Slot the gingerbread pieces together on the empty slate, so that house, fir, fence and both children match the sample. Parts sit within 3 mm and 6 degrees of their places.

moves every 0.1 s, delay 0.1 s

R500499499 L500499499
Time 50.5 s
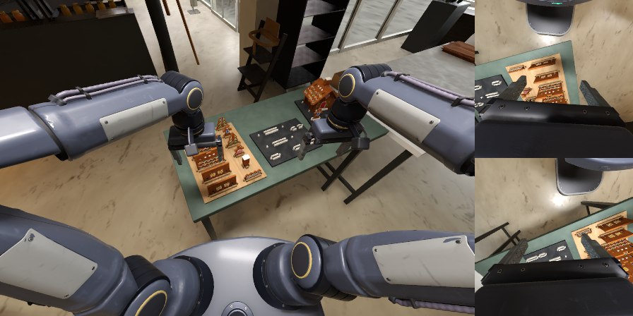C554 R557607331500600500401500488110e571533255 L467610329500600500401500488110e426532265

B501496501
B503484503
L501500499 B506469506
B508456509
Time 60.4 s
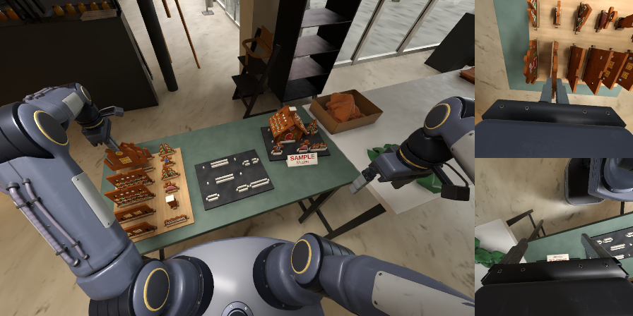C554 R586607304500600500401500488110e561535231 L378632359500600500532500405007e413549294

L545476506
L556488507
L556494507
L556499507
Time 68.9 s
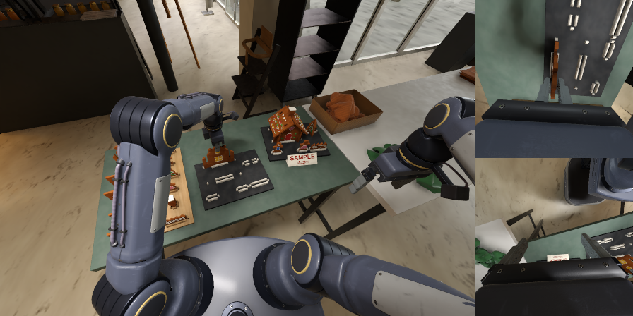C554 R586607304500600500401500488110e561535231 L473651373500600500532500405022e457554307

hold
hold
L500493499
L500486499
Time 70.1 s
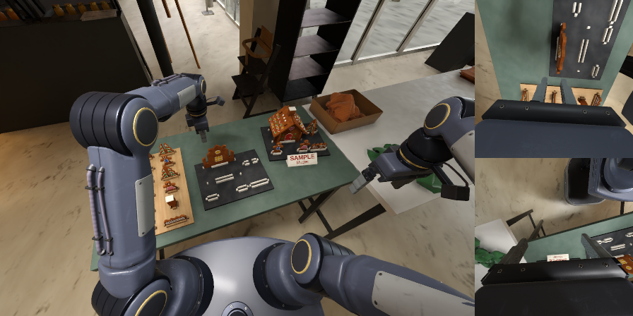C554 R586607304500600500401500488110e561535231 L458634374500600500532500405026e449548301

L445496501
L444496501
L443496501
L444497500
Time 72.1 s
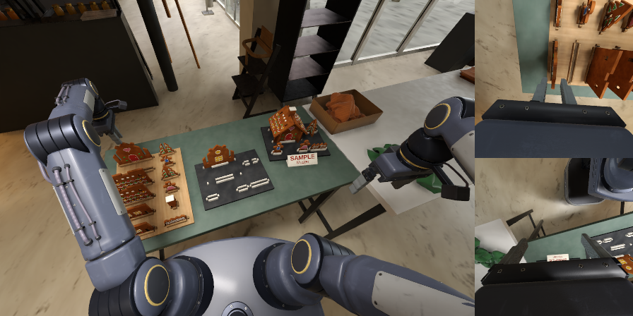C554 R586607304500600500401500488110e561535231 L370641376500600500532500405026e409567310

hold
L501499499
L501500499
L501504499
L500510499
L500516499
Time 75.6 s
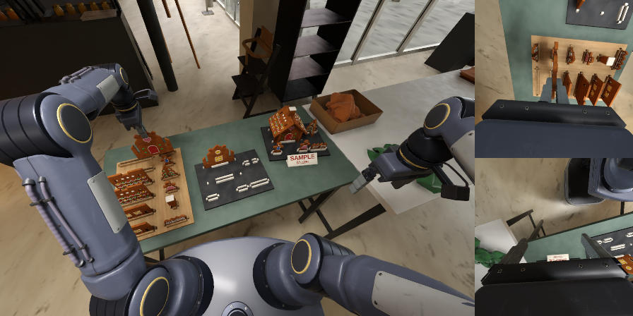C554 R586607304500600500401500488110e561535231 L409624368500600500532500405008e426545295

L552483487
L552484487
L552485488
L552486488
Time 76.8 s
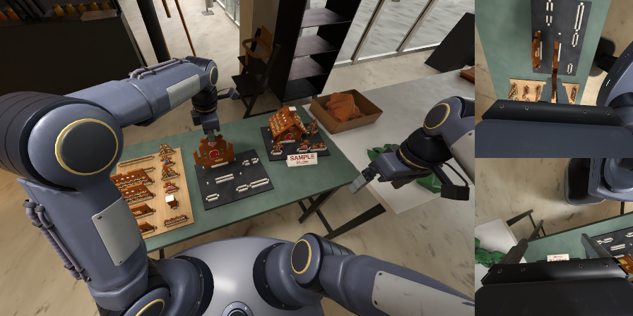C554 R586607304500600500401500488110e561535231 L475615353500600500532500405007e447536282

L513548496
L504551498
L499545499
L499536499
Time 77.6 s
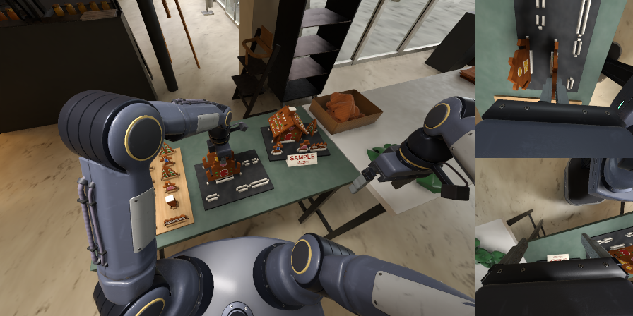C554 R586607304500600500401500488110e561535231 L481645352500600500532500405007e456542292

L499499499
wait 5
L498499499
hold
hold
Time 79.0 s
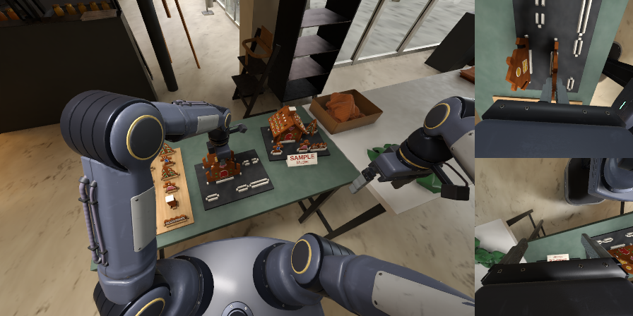C554 R586607304500600500401500488110e561535231 L480646352500600500532500405007e456542293

L499510499
L499507499
hold
L499500498
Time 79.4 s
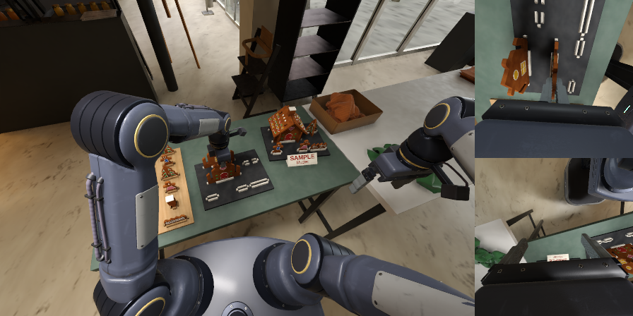C554 R586607304500600500401500488110e561535231 L480651352501600500532500405007e457544295

hold
hold
L499501499500500500515
hold
hold
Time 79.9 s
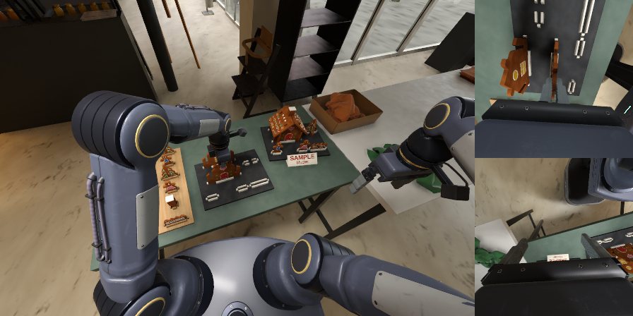C554 R586607304500600500401500488110e561535231 L480651352500600500532500405007e457544294

hold
hold
hold
L500495499
L499490499
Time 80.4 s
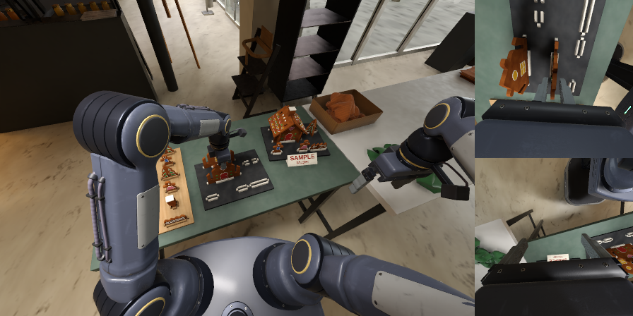C554 R586607304500600500401500488110e561535231 L480651352500600500532500405022e457544295

L499480499500500500504
L499470498
L495468496
L487474493
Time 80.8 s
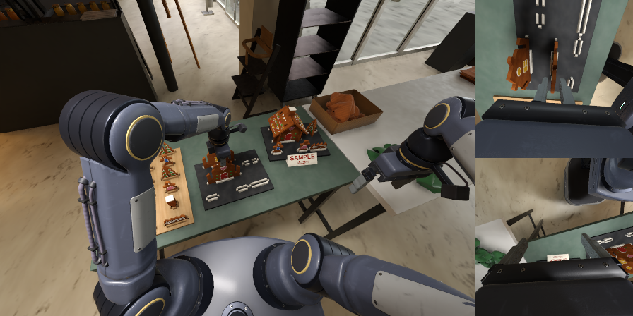C554 R586607304500600500401500488110e561535231 L480644352500600500532500405022e455541291

L475483487
L462493480
L453500475
L450503474
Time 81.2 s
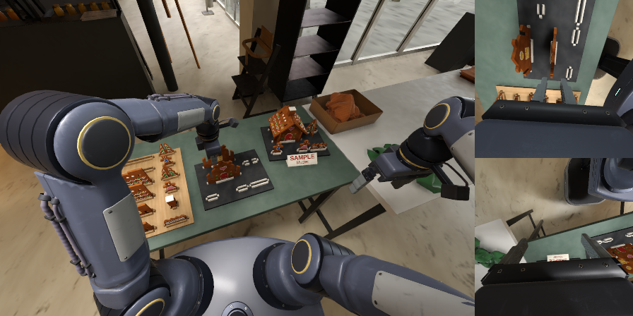C554 R586607304500600500401500488110e561535231 L470636347500600500532500405026e447536284

L449504474
L450505474
L450505474
L450506474
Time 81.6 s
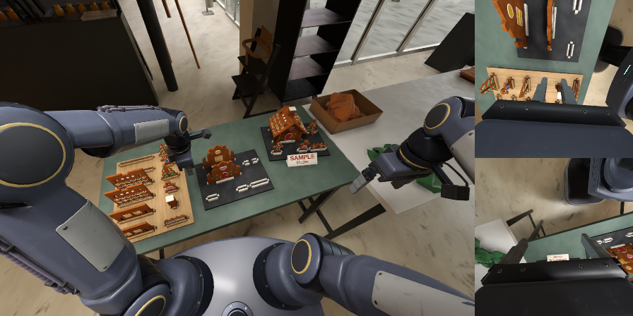C554 R586607304500600500401500488110e561535231 L450638336501600500532500405026e435533274

L450506474
L450507474
L449508474
L450508474
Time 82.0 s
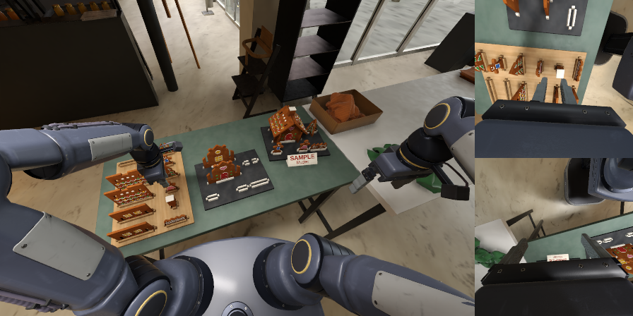C554 R586607304500600500401500488110e561535231 L429641326501600500532500405026e425532265

L450509474
L450510474
L454512476
L462514480
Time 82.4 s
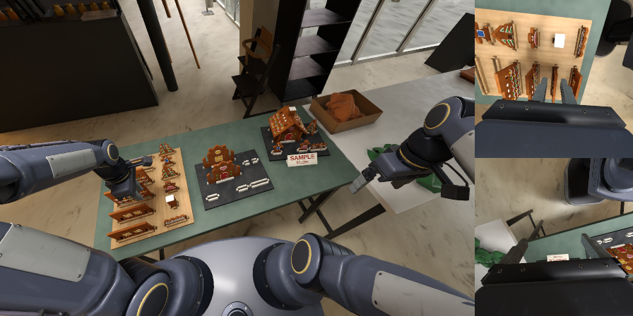C554 R586607304500600500401500488110e561535231 L408645315501600500532500405026e419532259

L474518486
L488521493
L498520498
L500514500
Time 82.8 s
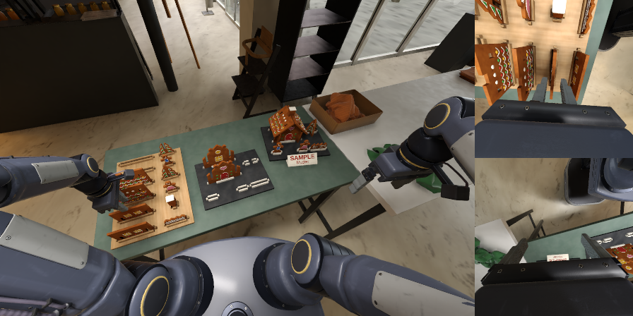C554 R586607304500600500401500488110e561535231 L396652309501600500532500405026e417534263

L500508500
hold
hold
hold
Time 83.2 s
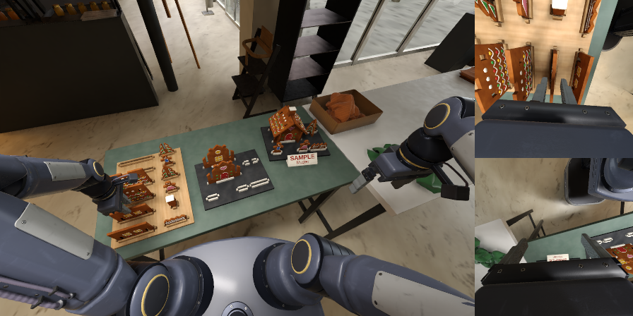C554 R586607304500600500401500488110e561535231 L396657309500600500532500405026e417535267

hold
hold
L501500500
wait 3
L500503500
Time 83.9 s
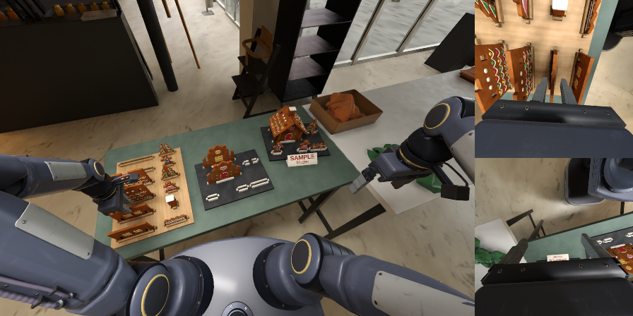C554 R586607304500600500401500488110e561535231 L397657309500600500532500405026e417535267

L500508500
L500514500
L500517500
L500513500
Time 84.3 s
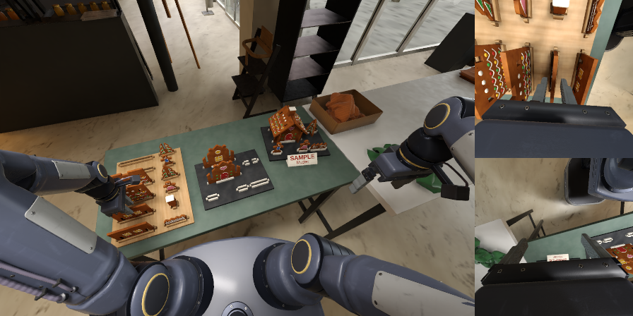C554 R586607304500600500401500488110e561535231 L396661309500600500532500405026e416536271

L500508500500500500474
L500503499
L500501499
hold
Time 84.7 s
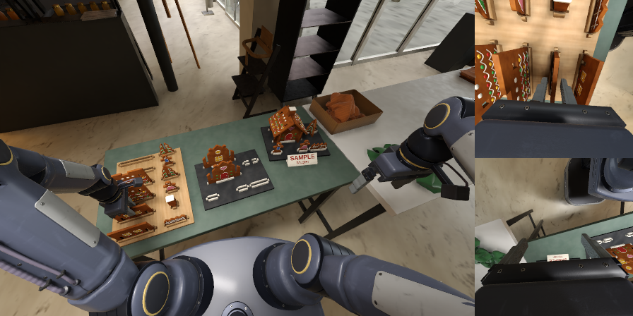C554 R586607304500600500401500488110e561535231 L396664309500600500532500405026e415538275

hold
hold
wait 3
L500494500
L500486500
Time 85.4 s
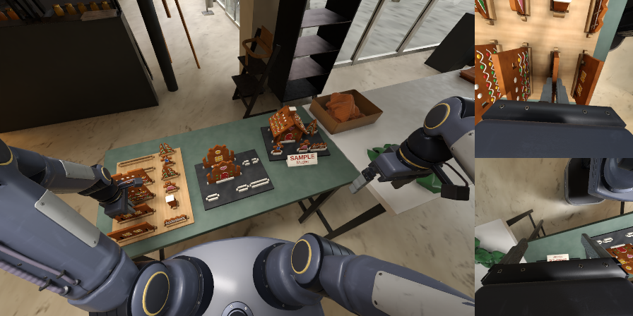C554 R586607304500600500401500488110e561535231 L396664309500600500532500405007e415538275

L500472499500503500500
L501461499500506501500
L503454500500511500500
L506452503500515500500
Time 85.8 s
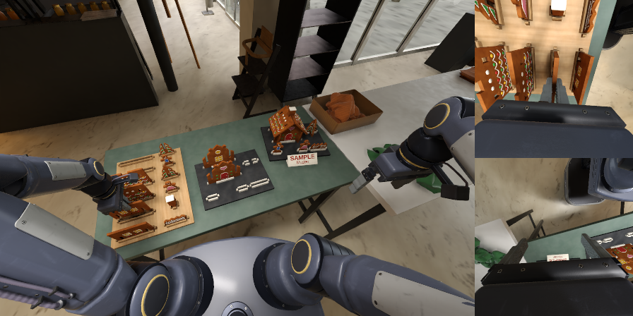C554 R586607304500600500401500488110e561535231 L397654309500600500528500404007e417534265

L517458510500518500500
L529466517500519500500
L540475522499519500500
L545481525499519500500
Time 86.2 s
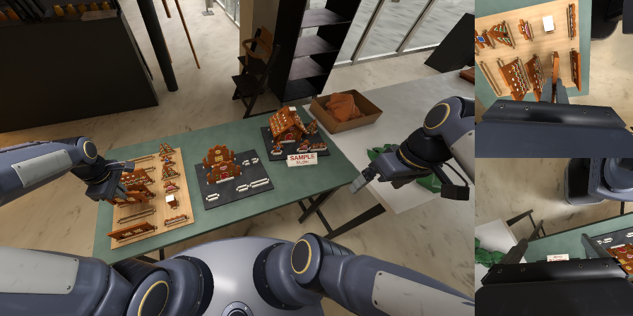C554 R586607304500600500401500488110e561535231 L403636313500600501504501400007e416532251

L548486527500519500500
L548488528500518499500
L548490527500517499500
L548492527500517499500
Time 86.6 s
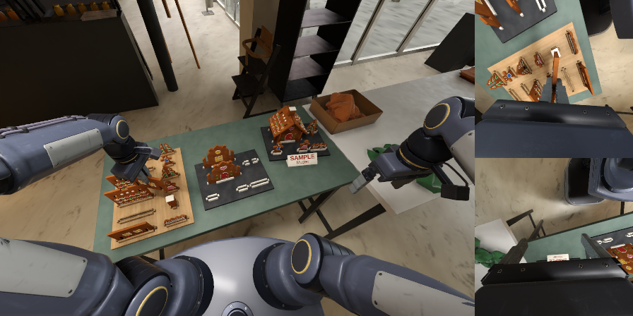C554 R586607304500600500401500488110e561535231 L423630325499600500477499403007e420532257

L549492528501517500500
L549492528501517500500
L549492528500517499500
L548492527500517499500
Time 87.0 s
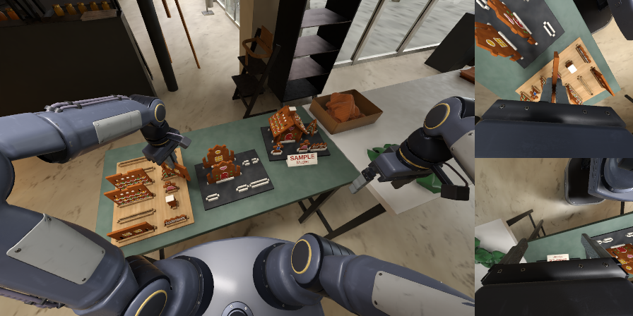C554 R586607304500600500401500488110e561535231 L443626337499600500454500411007e428532269

L548492527500517500500
L548492527501517500500
L548494527501517499500
L547496527500517499500
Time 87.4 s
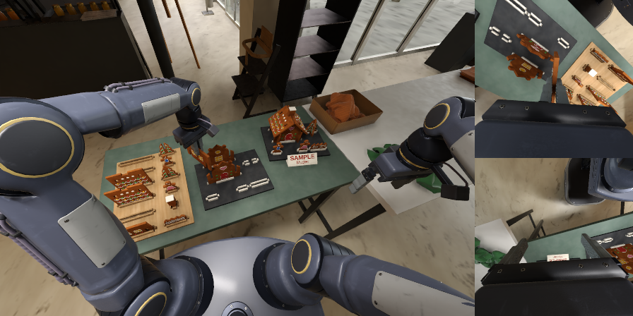C554 R586607304500600500401500488110e561535231 L464623349499600499433499426007e438535281

L548499527500518500500
L546502526501519500500
L536510521501518499500
L525518514500516499500
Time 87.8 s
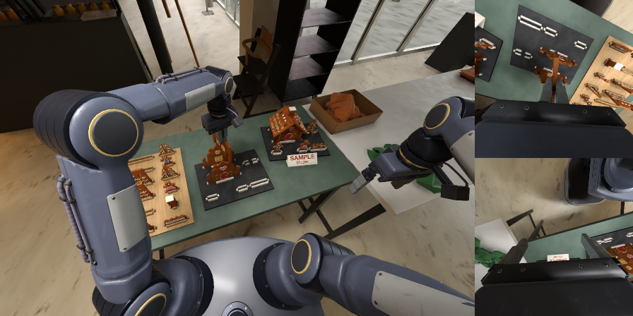C554 R586607304500600500401500488110e561535231 L484623360500600499416499446007e449542294

L513526507500514500500
L503529502501510500500
L499524499501506499500
L498514498
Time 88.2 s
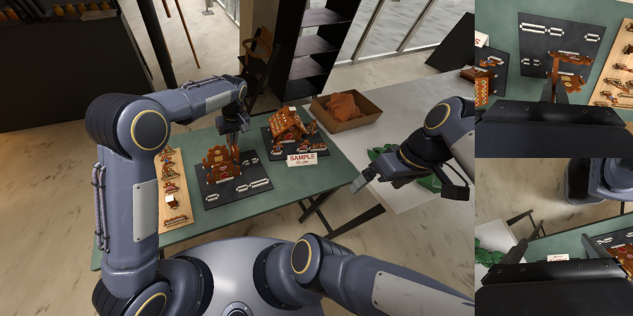C554 R586607304500600500401500488110e561535231 L491633365500600499407499464007e454548301

L499505499500501500500
L499502499
hold
hold
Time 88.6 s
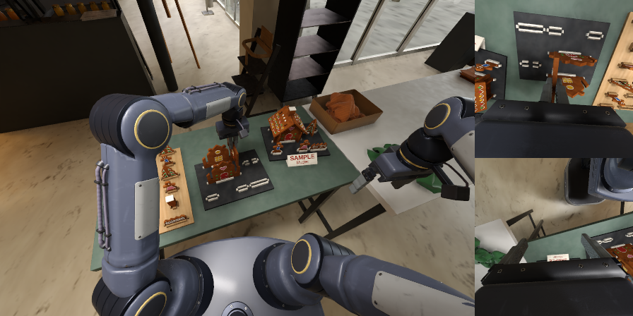C554 R586607304500600500401500488110e561535231 L491637365500600499406500467007e454549302

hold
hold
hold
L498499498
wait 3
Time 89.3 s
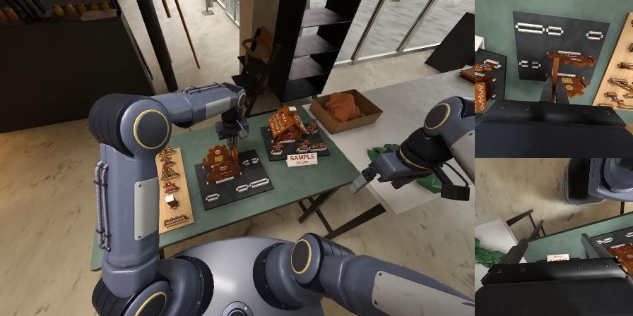C554 R586607304500600500401500488110e561535231 L491637364500600499406500466007e454549302

L499503499
L498507498
L498512498
L499515499
L499518499
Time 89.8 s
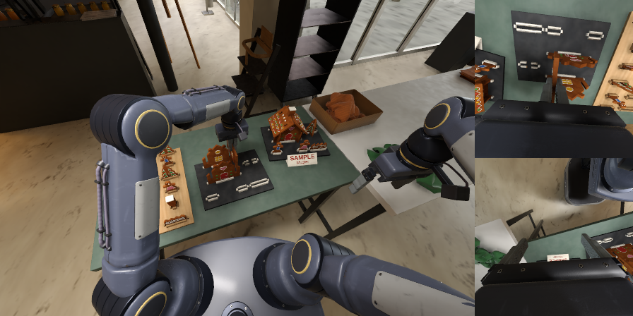C554 R586607304500600500401500488110e561535231 L490640364500600499406500466007e454550303

L499520499
L499521499
L499522499
L500523499
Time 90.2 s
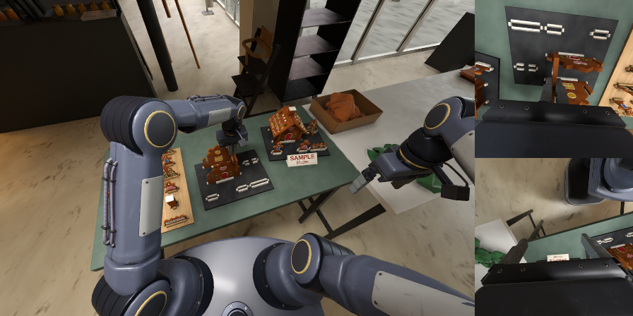C554 R586607304500600500401500488110e561535231 L490649364500600499406500466007e455553306

L499524498
L499523498
L498521499
L498516499
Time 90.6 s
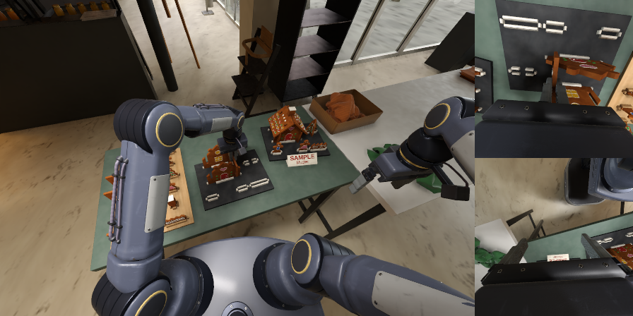C554 R586607304500600500401500488110e561535231 L491659364500600500406500467007e457557309

L498510499
L499504498
hold
L499499498500500500500
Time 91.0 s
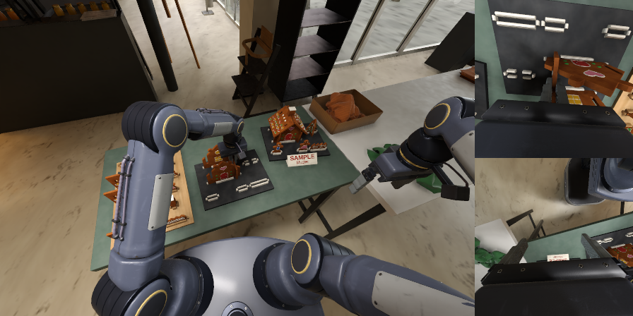C554 R586607304500600500401500488110e561535231 L491664364500600500406500467007e457559311

hold
L499499499500500500515
hold
hold
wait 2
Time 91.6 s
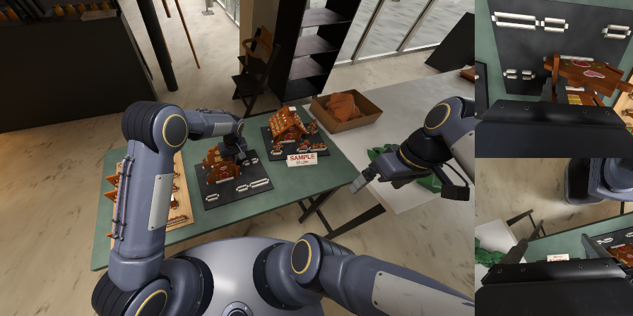C554 R586607304500600500401500488110e561535231 L491664364500600500406500467007e458559311

L499499499
hold
L499494499
L499486499500499500504
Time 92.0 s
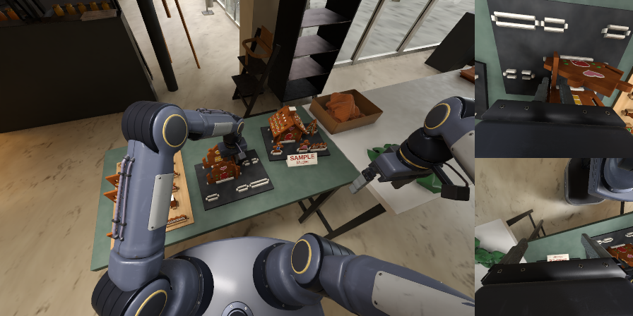C554 R586607304500600500401500488110e561535231 L490664364500600500406500467022e458559311

L500474499500497500500
L499465499500495500500
L499457499500491500500
L496454497500486500500
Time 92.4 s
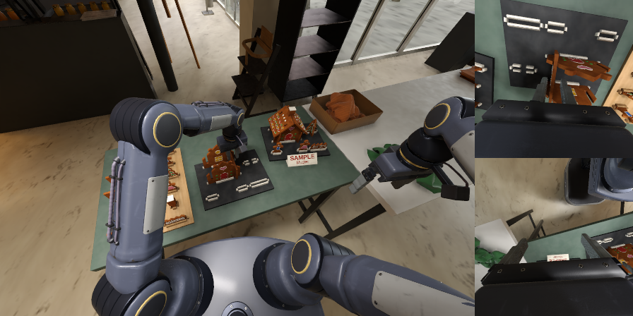C554 R586607304500600500401500488110e561535231 L490653364500600500408500462026e456555307

L488461490500483500500
L478471481500482500500
L469483474500482500500
L463489470500482500500
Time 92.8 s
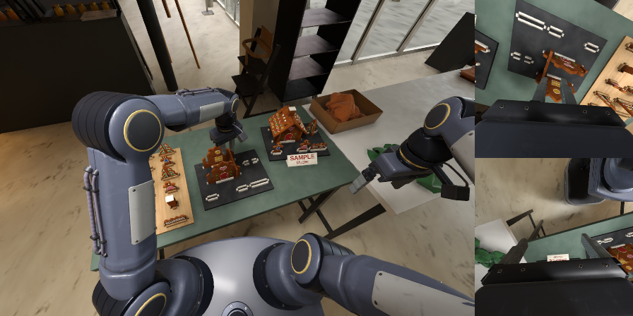C554 R586607304500600500401500488110e561535231 L484638359500600500420500440026e452546298

L460495467500482500500
L457499465500481500500
L457502464499482500500
L457504465499483500500
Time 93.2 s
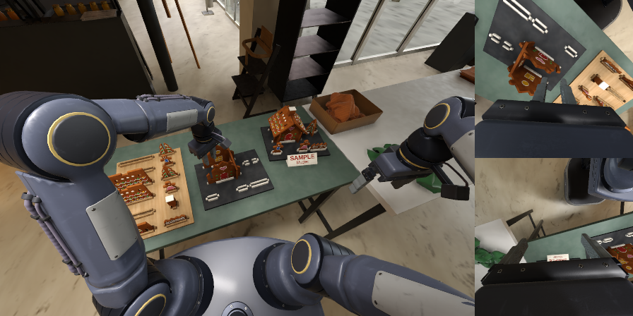C554 R586607304500600500401500488110e561535231 L467637346501600500439501421026e443537286

L457505465500484501500
L458505465500484501500
L457505464500483500500
L458505465500483500500
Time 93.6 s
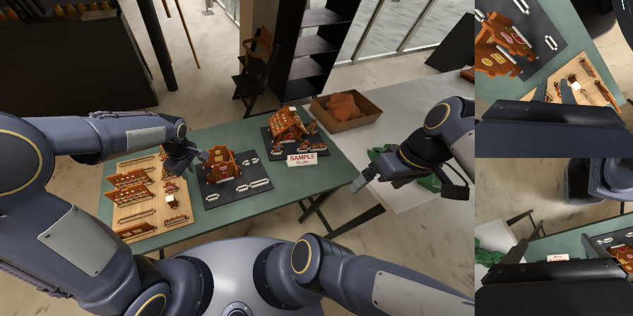C554 R586607304500600500401500488110e561535231 L450639331500600500459500409026e433533273

L457505465499484500500
L457505465499484501500
L458505466500483501500
L459505465500483500500
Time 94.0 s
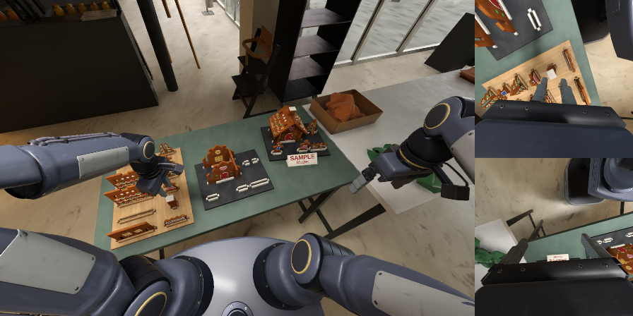C554 R586607304500600500401500488110e561535231 L432641317500600500482500402026e423531260

L457506464500483500500
L458507466500483501500
L459509467499483501500
L461510468499483500500
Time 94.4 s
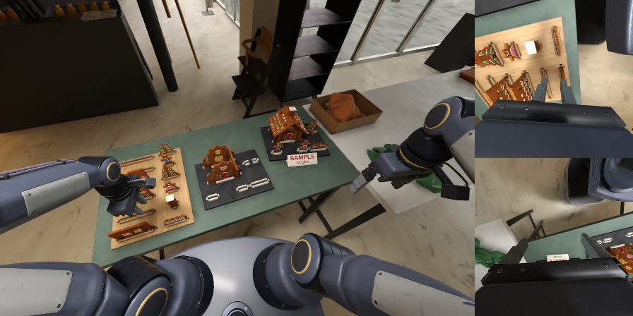C554 R586607304500600500401500488110e561535231 L415644302500600501508501400026e415533245

L467512474500485500500
L477515482500488501500
L488519491499491501500
L496521497499493501500
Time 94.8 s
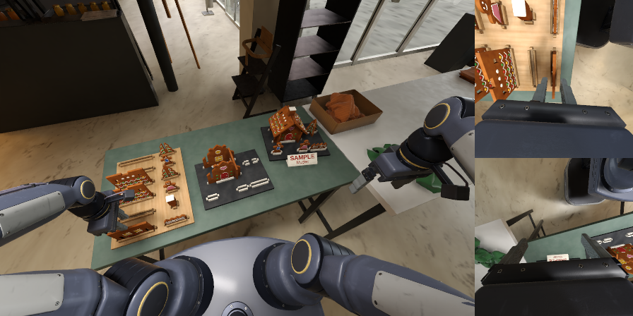C554 R586607304500600500401500488110e561535231 L402650292501600501528500404026e414534240

L499516500
L499510500
hold
L500501500
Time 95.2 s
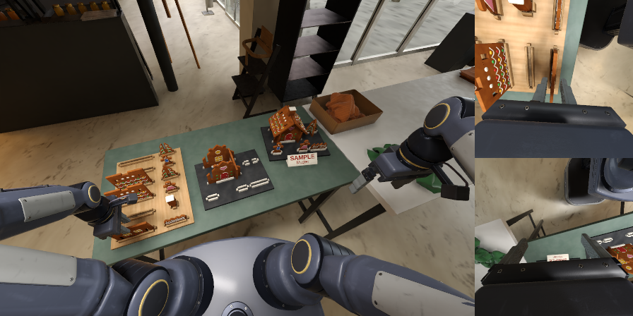C554 R586607304500600500401500488110e561535231 L402656292500600500532500405026e416533250

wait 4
L501500500
hold
L501500500
L501500500
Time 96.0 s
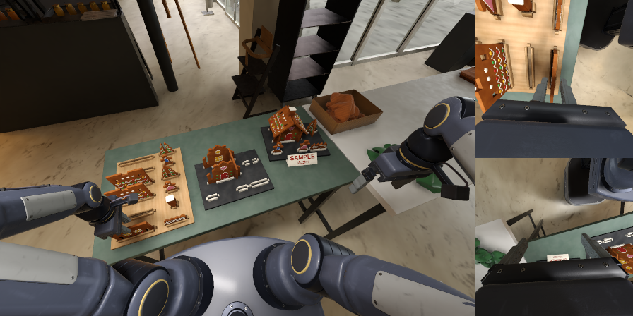C554 R586607304500600500401500488110e561535231 L402656292500600500532500405026e416533251

hold
L500501500
L500504500
L500508500
L500514499
